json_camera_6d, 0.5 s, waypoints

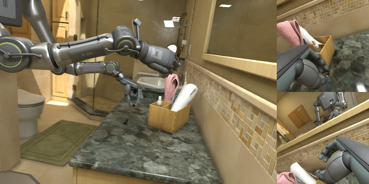R 113 -109 802, 23 25 94, 94 17 -28, 33, tips 18 30 148, 28 81 149, 8 81 149, -12 48 79, -26 47 71. L -26 68 1121, 4 100 -2, -99 4 -12, 13, tips 18 -39 148, 28 -69 150, 7 -71 149, -12 -51 67, -26 -49 61. Camera 453, 10 -97 -23
{"right": {"position": [0.113, -0.109, 0.802], "rotation": [0.232, -0.953, 0.196, 0.945, 0.172, -0.279], "gripper": 0.033, "thumb": [0.018, 0.030, 0.148], "index": [0.028, 0.081, 0.149], "middle": [0.008, 0.081, 0.149], "ring": [-0.012, 0.048, 0.079], "little": [-0.026, 0.047, 0.071]}, "left": {"position": [-0.026, 0.068, 1.121], "rotation": [0.123, -0.030, -0.992, -0.991, 0.041, -0.124], "gripper": 0.013, "thumb": [0.018, -0.039, 0.148], "index": [0.028, -0.069, 0.150], "middle": [0.007, -0.071, 0.149], "ring": [-0.012, -0.051, 0.067], "little": [-0.026, -0.049, 0.061]}}

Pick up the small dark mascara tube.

{"right": {"position": [0.113, -0.110, 0.803], "rotation": [0.232, -0.953, 0.196, 0.945, 0.172, -0.279], "gripper": 0.033, "thumb": [0.018, 0.030, 0.148], "index": [0.028, 0.080, 0.149], "middle": [0.008, 0.081, 0.149], "ring": [-0.012, 0.048, 0.079], "little": [-0.025, 0.047, 0.071]}, "left": {"position": [0.068, -0.029, 0.994], "rotation": [0.367, -0.570, -0.735, -0.841, 0.134, -0.524], "gripper": 0.000, "thumb": [0.020, -0.056, 0.143], "index": [0.027, -0.060, 0.147], "middle": [0.007, -0.064, 0.146], "ring": [-0.012, -0.051, 0.067], "little": [-0.025, -0.048, 0.062]}}
